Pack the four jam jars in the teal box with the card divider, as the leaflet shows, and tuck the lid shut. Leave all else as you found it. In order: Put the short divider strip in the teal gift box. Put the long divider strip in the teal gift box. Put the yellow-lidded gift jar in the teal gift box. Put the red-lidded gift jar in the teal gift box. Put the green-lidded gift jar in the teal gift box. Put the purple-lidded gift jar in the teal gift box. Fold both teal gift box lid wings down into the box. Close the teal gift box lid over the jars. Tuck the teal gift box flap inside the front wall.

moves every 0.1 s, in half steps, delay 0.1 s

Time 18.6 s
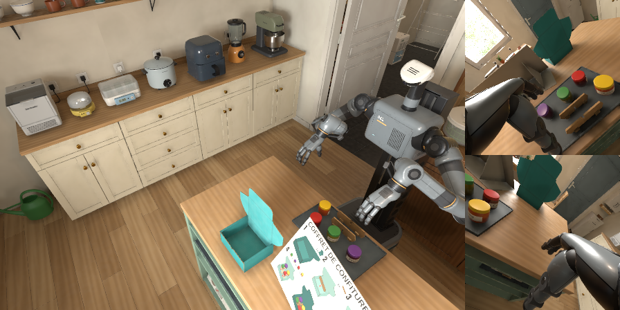C541 R592756529500600500410500456096t517487622i529606624m506607625r482607621e626761611 L629737427499600500590501544096t517513622i529394623m506393625r482393621e726740424

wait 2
Lr501511502
Lr504542495
Lr505563468
Lr503550450
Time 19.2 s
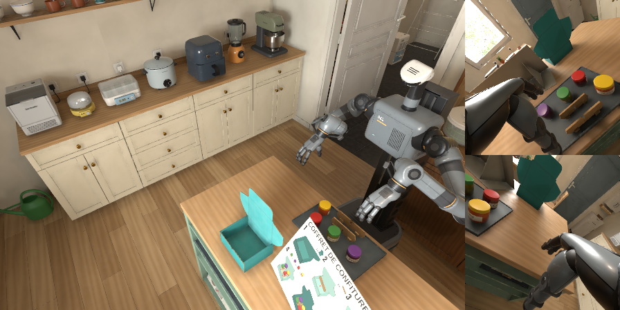C541 R592756529500600500410500456096t517487622i529606624m506607625r482607621e626761611 L629737427499600500590501544096t517513622i529394623m506393625r486439613e726740424

Lr501522458
hold
Lr500501493
Lm500501500r500499495
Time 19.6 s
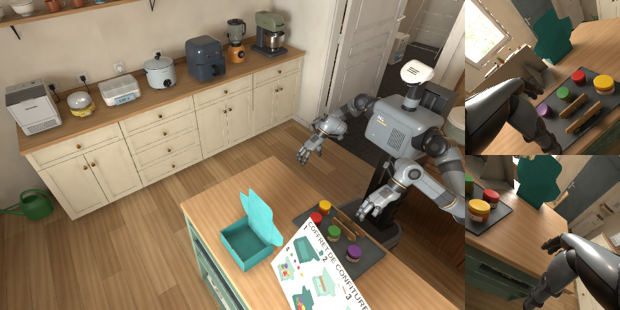C541 R592756529500600500410500456096t517487622i529606624m506607625r482607621e626761611 L629737427499600500590501544096t517513622i529394623m506393625r487461571e726740424

L490512507497498499500t500494502i499506501m500506500
L473530521495496497500t500489502i499511501m500512500
L459540529495496497500t500488501i499511500m500512500
L456544533494494495500t500488500i499512500m500512500
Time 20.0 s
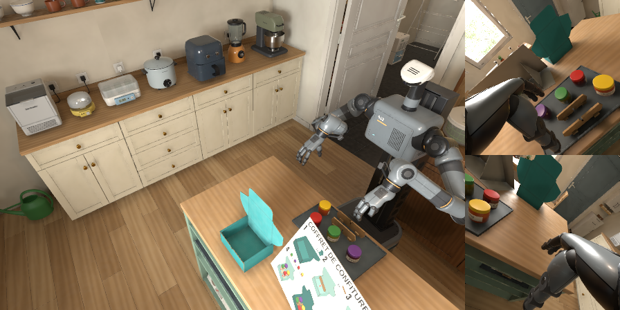C541 R592756529500600500410500456096t517487622i529606624m506607625r482607621e626761611 L624742431501600497589501546081t517503624i528405625m506404625r487460567e722741424

L458544532492494496500t500490500i499512500m500512500
L459544531493496498500t500489500i499513500m500512500
L459544529495496497500t500487500i499512500m500512500
L459544529494494495500t500489500i499512500m500512500
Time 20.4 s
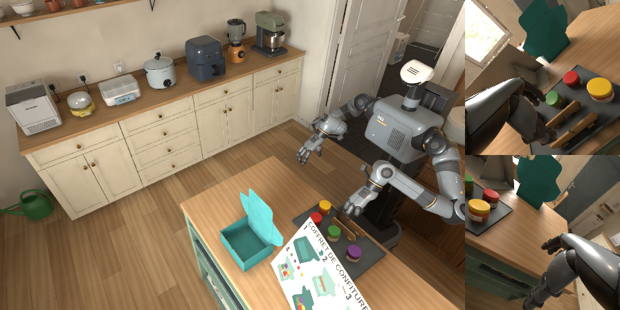C541 R592756529500600500410500456096t517487622i529606624m506607625r482607621e626761611 L615752437504600493587500549052t517489624i527421625m506419625r487460567e712742425

L459542531492494496500t500490500i499512500m500512500
L458544532493496498500t500491500i499510500m500512500
L469532522496496499500t500490500i500505500m500505500
L486514510t500498500i500501500
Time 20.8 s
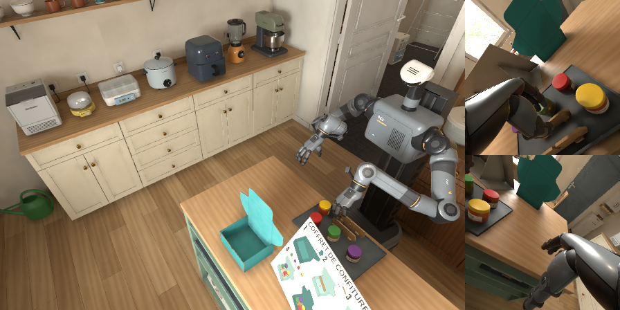C541 R592756529500600500410500456096t517487622i529606624m506607625r482607621e626761611 L606761443507599488585500553027t517477624i525433625m506433625r487460567e703745429

L499502503500500500500t500490497i499507498m500507498r500500498
Lt500498500i500502500m500502500r500500499
Lt500491498i500504499m500504499
Lt502479493i499509497m500509496r500500498
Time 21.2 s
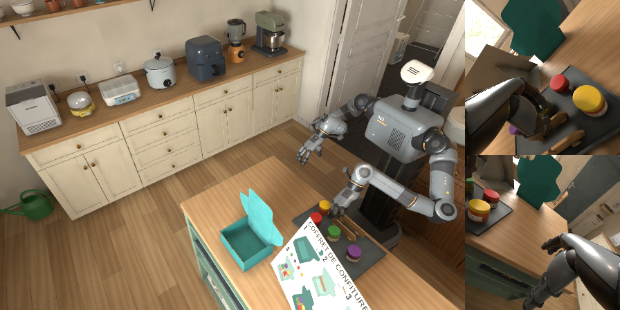C541 R592756529500600500410500456096t517487622i529606624m506607625r482607621e626761611 L606761444507599488585500553017t517470623i525437624m506436624r487460566e703745429

Lt500499500i500500501m500501500r500500501
Rr500498500 Lt501492498i500503499m500504499r500500499
Rr502475501 Lt502484493i499508497m500507497r500500497
Rr505446485 Lt503475488i499513495m500511494r500500497
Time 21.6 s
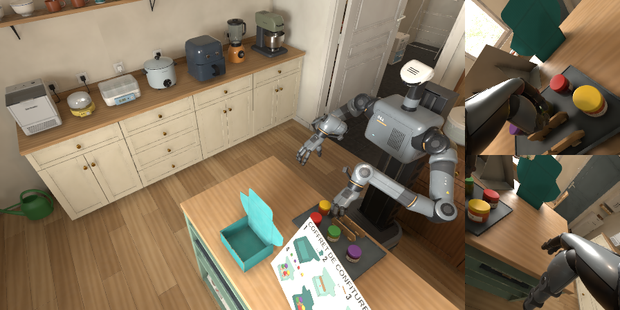C541 R592756529500600500410500456096t517487622i529606624m506607625r483599622e626761611 L606761444507599488585500553000t518455619i524444622m506444621r487460564e703745429

Rr504442459 Lt502482491i499509496m500508496r500500497
Rr502464447 Lt502486493m500504498r500500497
Rr500488467 Lt502488493i499509497
Li499508497r500500497
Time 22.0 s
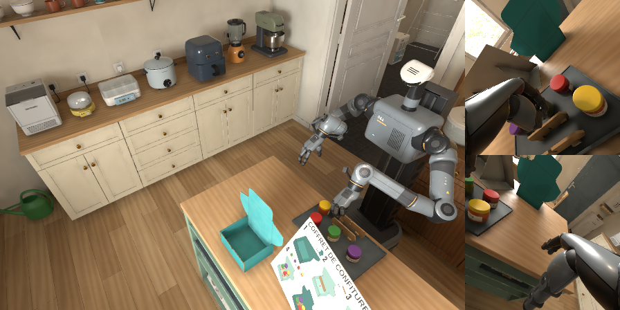C541 R592756529500600500410500456096t517487622i529606624m506607625r487540572e626761611 L606761444507599488585500553000t518451617i524443622m506447620r487460560e703745429

Rr500500495
Lt499520506i501493503m500490505r500499500
Lt498522506i501490503m500487505r500501506
Li501491502m500489504r500501506
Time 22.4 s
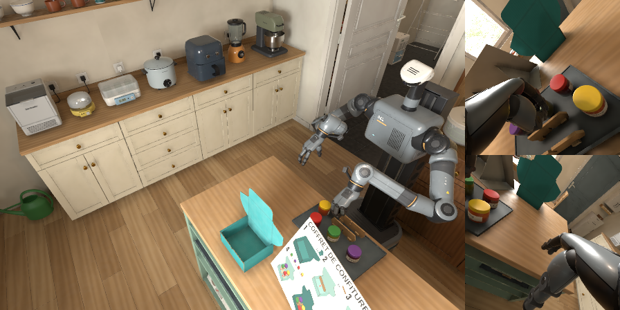C541 R592756529500600500410500456096t517487622i529606624m506607625r487540567e626761611 L606761444507599488585500553009t517464621i525437625m506439623r487460561e703745429

Li500496500r500500506
Lt500502501
L502506499t501503501i500499500m500498500
L501514497t501502500
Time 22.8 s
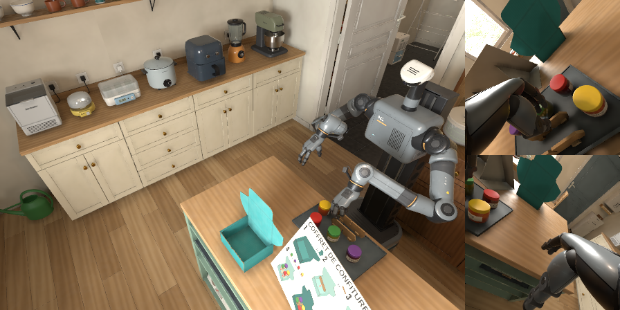C541 R592756529500600500410500456096t517487622i529606624m506607625r487540567e626761611 L606761444507599488585500553022t516473623i525433625m506434625r487460566e703745429

L501518497
L499520498t501500500
L500514500t500499500
hold
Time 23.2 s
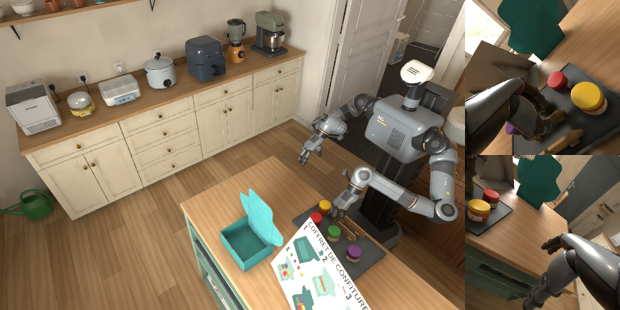C541 R592756529500600500410500456096t517487622i529606624m506607625r487540567e626761611 L606765443507599488585500553024t517474623i525433625m506433625r487460567e704746429

hold
Rt500501500i500499500m500499500 L500516500i500502499m500501500
Rt500506502i499494501m500493500 L500534500t500499500i500503499
Rt500512502i499489501m500488500 L502540499t501493499i500505499m500504499r500500498
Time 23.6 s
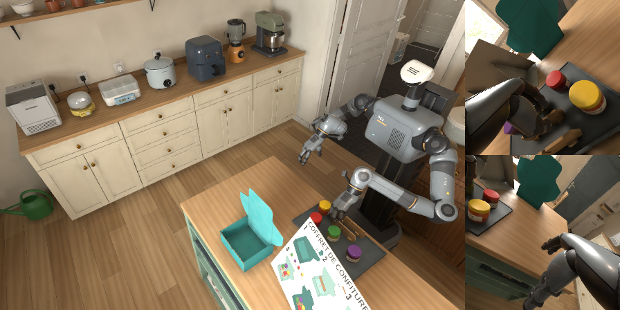C541 R592756529500600500410500456096t517489622i529603624m506605625r487540567e626761611 L606769443507599488585500553022t517473623i525435624m506434625r487460567e705748430

Rt500514501i499486501m500488500 L500534500t500496500i500503500m500504500r500501500
Rt500511500i499488500m500488500 L497522499i500503500m500504500r500500501
Rt500509499i499489500m500488500 L497512499t500499501i500503501m500504501r500500501
Rt500511500i499489500m500488500 L497504499t500498500i500503500m500505500
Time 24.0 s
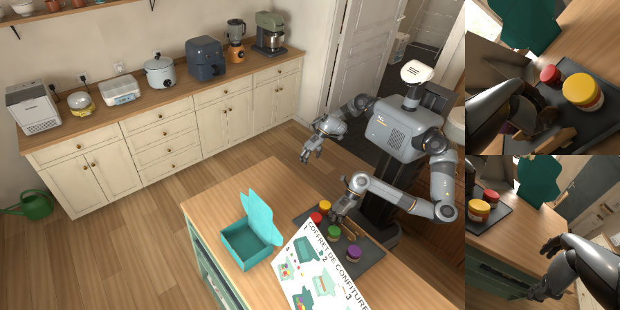C541 R592756529500600500410500456067t517504624i527587625m506588625r487540567e626761611 L606774443507599488585500553014t517469623i525439624m506439625r487460567e706749430

Rt500513500i499489500m500488500 Lt500496500i500504500m500505500
Rt500512500i499489500m500488500 Lt500496500i500505500m500506500
Rt500510500i499488500m500488500 Lt500496500m500505500
Rt500509500i499494500m500495500 Lt500496500i500505500m500505500
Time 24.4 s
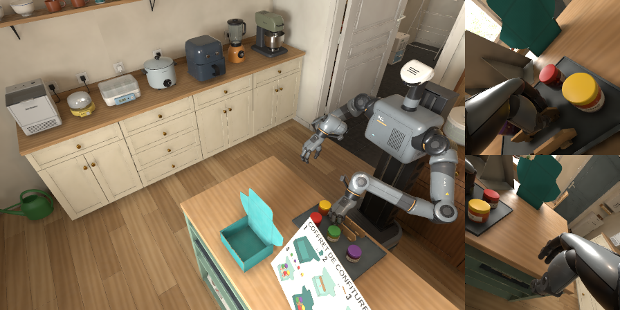C541 R592756529500600500410500456037t517519624i526572625m506573625r487540567e626761611 L606774443507599488585500553004t517465623i524444625m506445625r487460567e706749430

Rt500508500i500495500m500495500 Lt500498500i500505500m500501499
Rt500501499i500497499m500497499 Lt500494498i500503499m500504498r500500499
Rt500506498i499494498m500493498r500500498 Lt501487495i500505497m500507496r500500497
R504500492t499500500i500499500m500499500r500499500 L502498499t502482493i499508496m500509495
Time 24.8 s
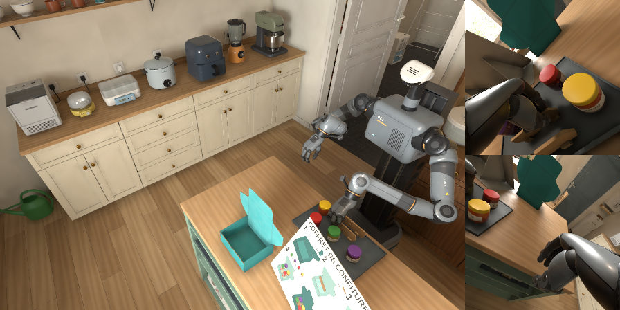C541 R592756529500600500410500456025t517525623i525566624m506567624r487540566e626761611 L606774443507599488585500553001t517463623i524446625m506446625r487460565e706749430

R514502458503500501500t500506499i500498500m500498500r500500499 L502480499t502484494m500509495r500500497
R528504420508498504500t501512498i500495499m500496499r500500497 L503460497500502500500t502484494m500510495r500500497
R534504399511496507500t500499500i500501500m500500501r500500501 L510440478500506500500r500500497e507472481
R534504395511496507500t500495502i500504501m500503501 L520426458500512500500m500509496r500500497e521464475
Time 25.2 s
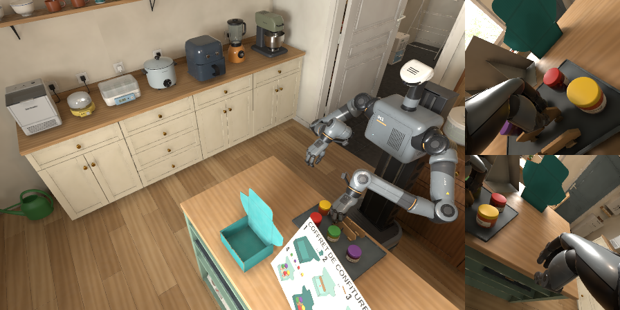C541 R597757515498600505411500455014t517533622i525563623m506564624r487540564e620759598 L607766441507599488586500551000t517463623i524446624m506447624r487460562e706746429

R535504397513496507500 L529420445500514500500e533460473
R536504399513496509500 L532422442502514499500i499509497r500499497
R536506399511496509500 L533422437502512499500
R534506399511496507500 L533426437500510500500
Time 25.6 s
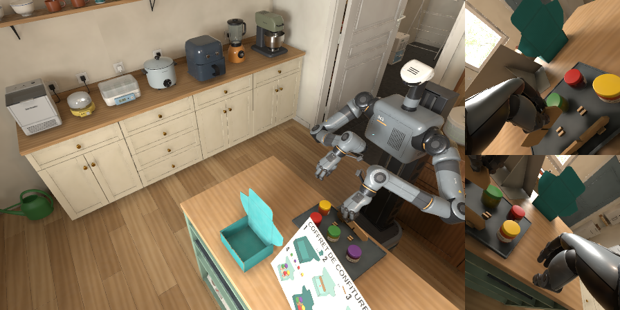C541 R604758493492599514412500453025t517526624i525567625m506567625r487540567e616753575 L614749428506599488591500542000t517463623i524446625m506447624r487459558e714738423

R534504399510496505500e505462406 L531426438500506500500r500499499
R534504401511496507500e498440413 L531422438500504500500
R532506402511496507500e495418416 L529420439
R532506400511496507500e502406413 L529420439
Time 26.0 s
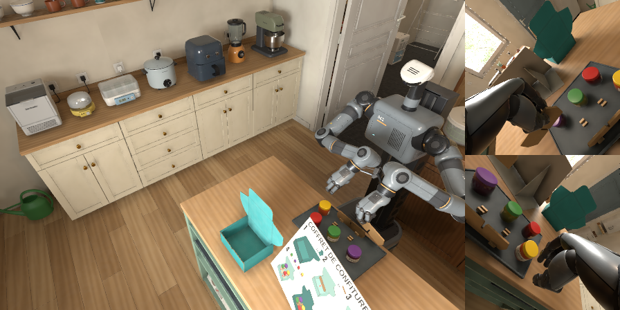C541 R611759471486596523413500450025t517526624i525567625m506567625r487540567e617740555 L620732415505599487592500538000t517463623i524446625m506447624r487458557e719730420

R531506405511496507500e516406416 L528420441
R528504410510496505500e531408417 L525418444500498500500
R526504416508496504500e544422426 L525416446499496498500
R523502426503498503500e552434432 L523414447497494499500
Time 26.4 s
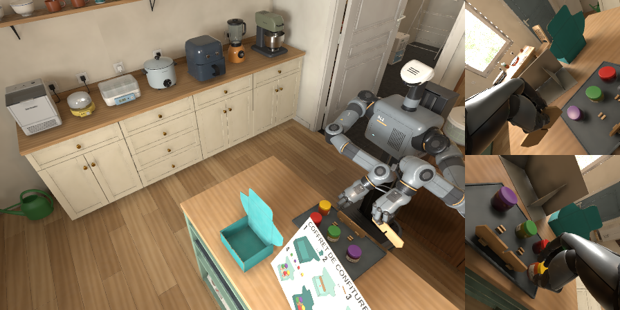C541 R618761451481593532415500448025t517526624i525567625m506568625r487540567e624721536 L626715402506599488592500540000t517463623i524446625m506447624r487458557e718721418

R514500456501498502500e534464462 L521416445498492501500
Re509486489 L520416443500492500500
L517414447
L512418452498498501500
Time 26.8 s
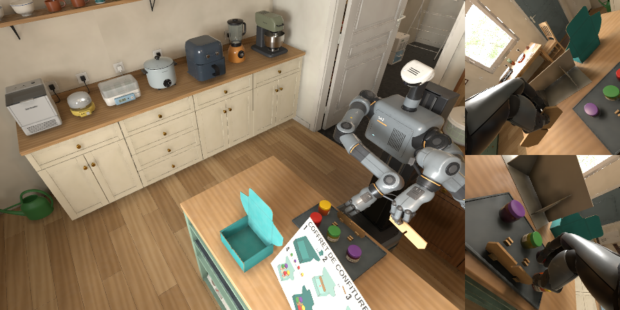C541 R619761445480592532415500447025t517526624i525567625m506568625r487540567e628716531 L631696390506599488590499544000t517463623i524446625m506447624r487458557e713710418

L508450470498498501500
hold
L501500497
L500500500
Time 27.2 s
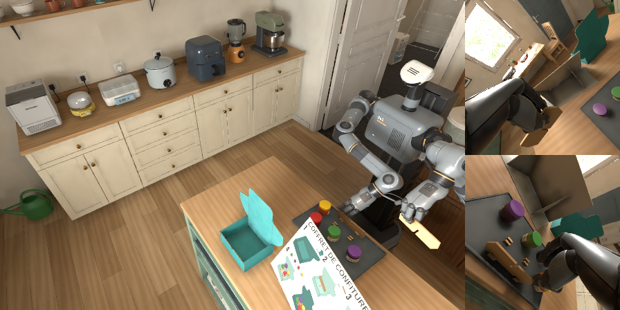C541 R619761445480593532415500447025t517526624i525567625m506568625r487540567e628716531 L632690386506599488590500544000t517463623i524446625m506447624r487458557e711706418

R500506500
R503530501e501498497
R506552505e498492501
R503552503e499490498
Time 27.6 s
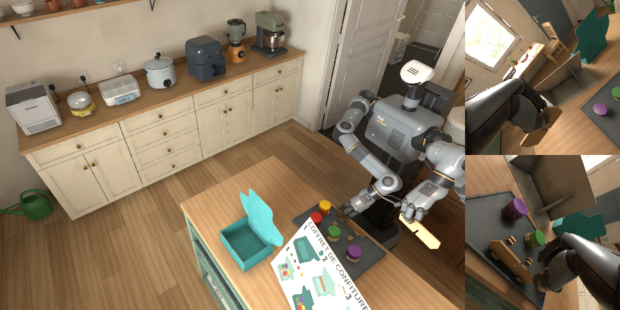C541 R620767445480593532415500447025t517526624i525567625m506568625r487540567e628715531 L632690386506599487590500544000t517463623i524446625m506447624r487458557e711706418

R501544502t500505500i500497500m500497500e501490497
R500534500t500507500i500495500m500495500e505488494
R501528502t500507500i499495500m500495500e503488497
R501516502t500506500i499495500m500495500e503492495 Lt503483494i499509496m500507497r500499499
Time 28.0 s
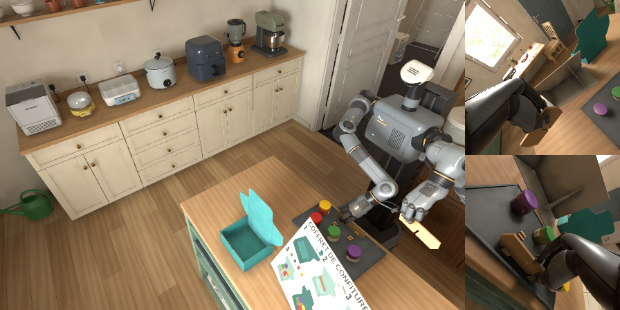C541 R620775446480593532415500447015t517532624i525563625m506563625r487540567e629713531 L632690386506599487590500544000t517463623i524446625m506447624r487458557e711706418

Rt500506500i499494500m500495500
Rt500506500i499494500m500495500
Rt500506500i499494500m500495500
Rt500505500i499494500m500495500
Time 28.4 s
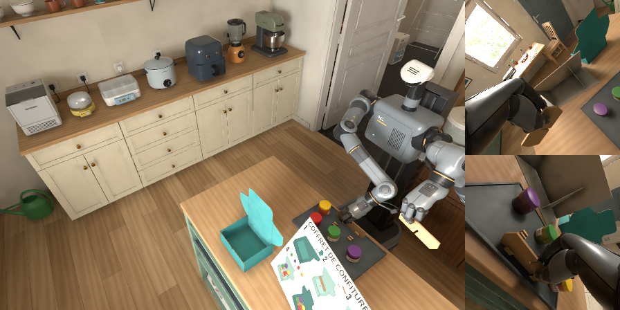C541 R620776446480593532415500447003t517538625i524557625m506558625r487540567e629712530 L632690386506599487590500544000t517463623i524446624m506447625r486457556e711706418

Rt500505498i500497499m500498499
Rt501512495i500494497m500496497r500500498
Rt502519492i499491496m500493496r500500497
R498496501t503523490i499488495m500491495r500500497 L499498503503500501500t503481492i499511495m500509495
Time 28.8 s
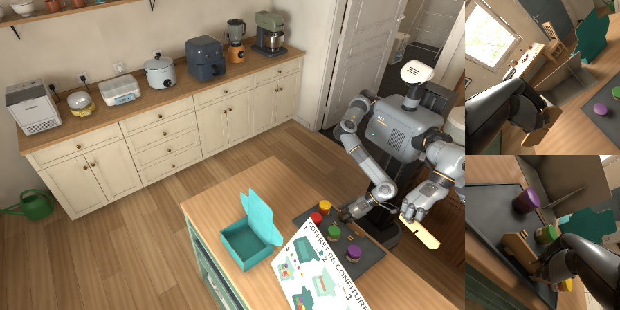C541 R620776446480593532415500447000t517540624i524556625m506557624r487540565e629712530 L632690386506599487590500544000t517463623i524446624m506447625r486457556e711706418

R500482500t504525489i499486494m500489494r500500497e498478501 L498492513513498509500t504477490i499513494m500511494e504496499
R501462502t504525489m500488494r500500497e497460499 L497484524526496515500e515492500
R496442508508494500500r500500497e493452504 L496480528531496520500t504477490e510492499
R489428518518490497500r500500497e488454510 L495480531534496521500e504504501
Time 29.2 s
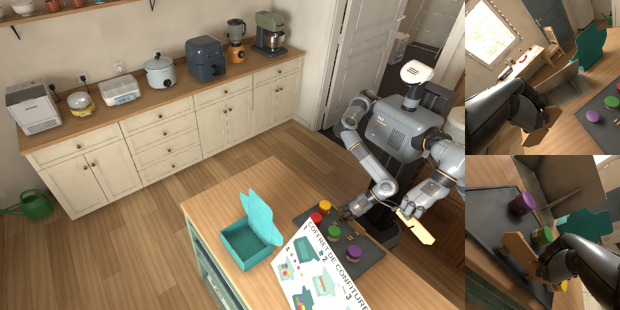C541 R620769446480592534416501445000t516540623i524556625m506556624r487540561e628705531 L631687390497600503589501546000t517462623i524446624m506447624r486457556e713705418

R474426537524486497500e476454524 L493482531534496521500
R462434554526484496500r500501497 L492484530533496519500
R453444565528482496500 L492484530531498520500
R449452572530482495500 L494484529531498520500
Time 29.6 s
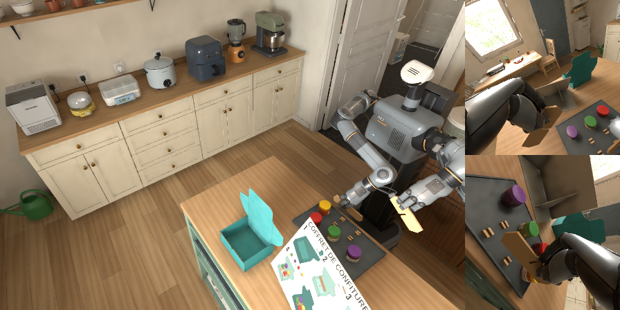C541 R612754457477585547424514437000t516540624i524556625m506556624r487541558e621696538 L629683398481594527587503549000t517462623i524446624m506447624r486457556e713708418

R445460573530482495500r500501499 L495484531533496519500
R443466574530482495500e465470557 L495484531533496519500
R442470577530480495500e468470558 L494486529531496520500
R442472577528480496500e472474557 L494486529531496518500
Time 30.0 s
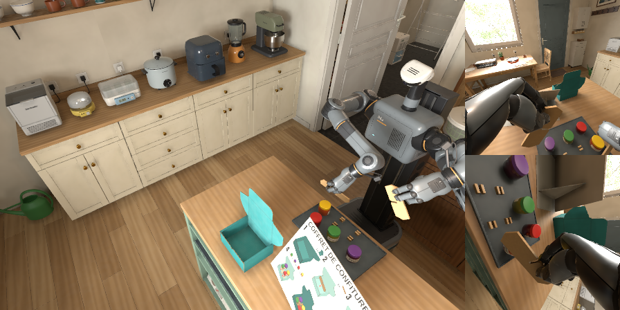C541 R600746474471574561435531431000t516540624i524556625m506556624r487542557e613690551 L627680405467581548585504552000t517462623i524446624m506447624r486457556e713714418

R442474577528480496500 L493486531533496519500
R440476577530480495500 L493486531533496519500
R440476577530482495500 L493486531533498519500
R443476578528482496500 L493486531531498520500
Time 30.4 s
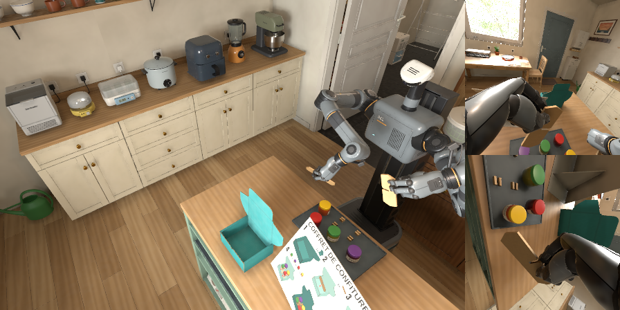C541 R586740491463561570447548430000t516540624i524556625m506556624r487542557e607686564 L625676412455561565583502555000t517462623i524446624m506447624r486457556e713723419

R443476580527480494500e488480556 L493486531531496520500
R443476580529480493500 L494486533531496520500
R443476578530482495500 L494488533533496519500
R445476578530482495500 L494488529531498518500
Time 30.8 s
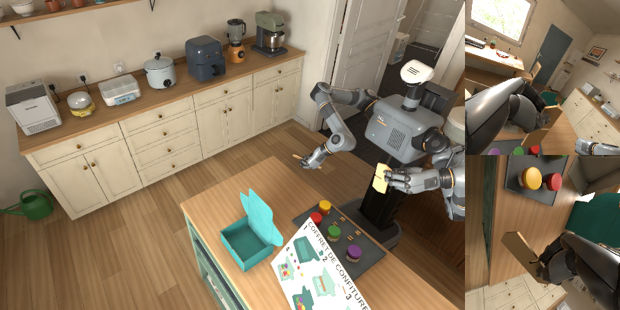C541 R574734509454548575460564435000t516540624i524556625m506556624r487542557e605683577 L624672420446537575581501558000t517462623i524446624m506447624r486457556e712733422

R443476578530480495500 L495492518518500511500
R445476573526482496500e501486552 L498498507
R466484546516490497500e503488529
L502500499500500500500
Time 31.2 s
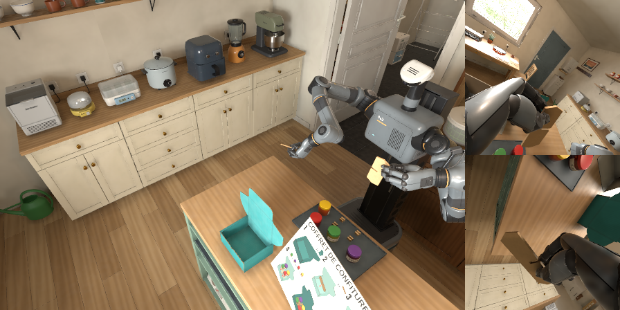C541 R562729524446536576469576443000t516540624i524556625m506556624r487542557e605680587 L623671422444528578581500558000t517462623i524446624m506447624r486457556e711737423

hold
hold
hold
hold
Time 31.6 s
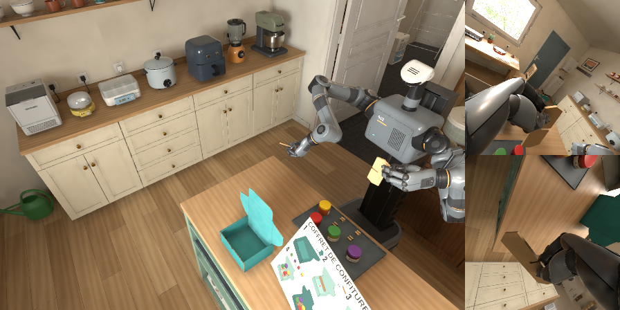C541 R563729523446535576470576443000t516540623i524556625m506556624r487542557e605680587 L623671422444528578581500558000t517462623i524446624m506447624r486457556e711737423

L499498504
L499498503
hold
hold
hold
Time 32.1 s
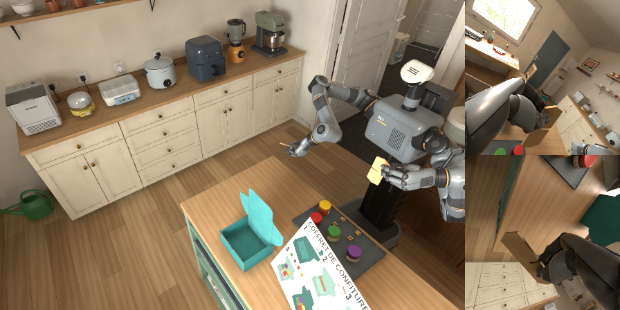C541 R563729523446535576470576443000t516540624i524556625m506556624r487542557e605680587 L623671422444528578581500558000t517462623i524446624m506447624r486457556e711737423

hold
Rt505525489i499486494m500489495r500501499 B501500497
B503500490
B505500482
B507500475
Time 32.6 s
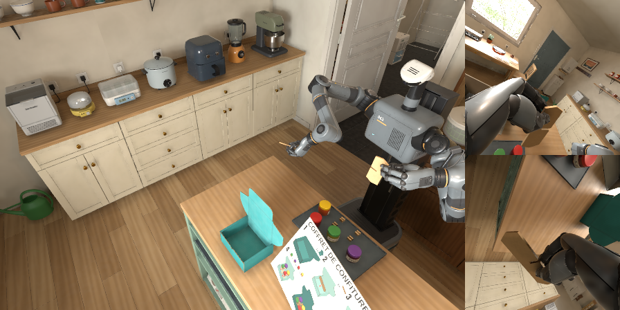C541 R562729525447535577469576444000t517540624i524556625m506556624r486543556e605680589 L621671423445528579582500557000t517462623i524446624m506447624r486457556e707737423

R497502503 L495500504 B510500469
B512500463
R499500503 L497500503 B513499457
R499500503 B515499451
